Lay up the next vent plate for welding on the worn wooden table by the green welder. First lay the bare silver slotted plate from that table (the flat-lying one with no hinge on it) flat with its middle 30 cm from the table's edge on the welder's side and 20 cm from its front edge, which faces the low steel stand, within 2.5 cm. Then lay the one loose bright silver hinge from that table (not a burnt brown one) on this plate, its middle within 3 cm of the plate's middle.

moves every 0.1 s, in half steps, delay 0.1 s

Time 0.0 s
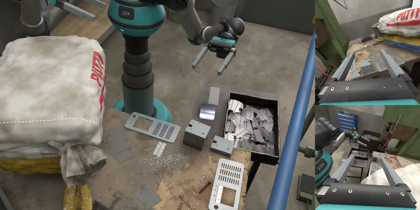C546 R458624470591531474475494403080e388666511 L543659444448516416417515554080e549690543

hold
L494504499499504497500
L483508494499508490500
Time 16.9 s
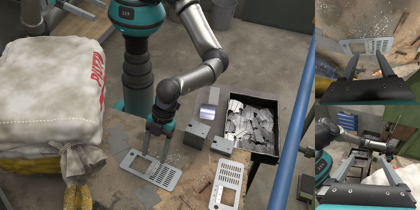C546 R458624470591531474475494403080e388666511 L503702390485594469590500455056e555660459

L518460558
L515474544
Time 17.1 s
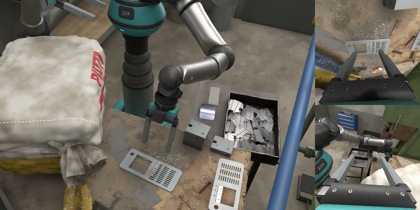C546 R458624470591531474475494403080e388666511 L505696397485594469590499455074e560658461

L509488524
L502496508
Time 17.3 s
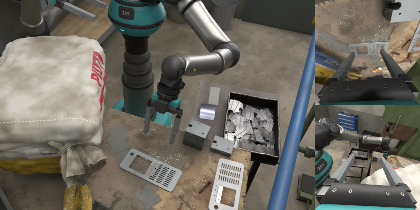C546 R458624470591531474475494403080e388666511 L507693402486594469590499456080e564657463

L499500502500502500500
L500500500
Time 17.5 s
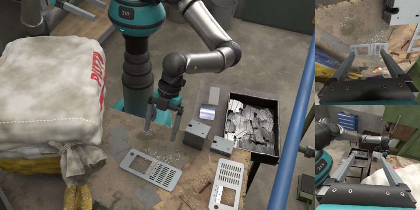C546 R458624470591531474475494403080e388666511 L507692403485594470590500455080e564656463

hold
hold
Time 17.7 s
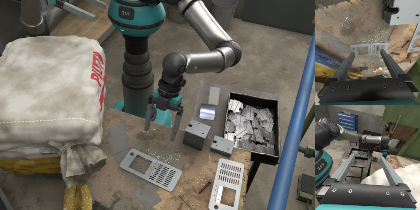C546 R458624470591531474475494403080e388666511 L507692403485594469589499455080e564656463

hold
hold
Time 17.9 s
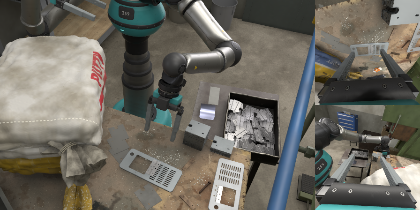C546 R458624470591531474475494403080e388666511 L507692403485594469589499455080e564656463

hold
hold
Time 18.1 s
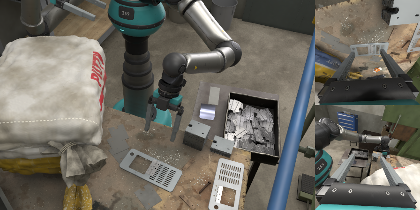C546 R458624470591531474475494403080e388666511 L507692403485594469589499455080e564656463

hold
hold
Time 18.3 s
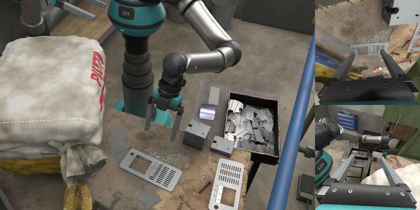C546 R458624470591531474475494403080e388666511 L507692403485594469589499455080e564656463

done
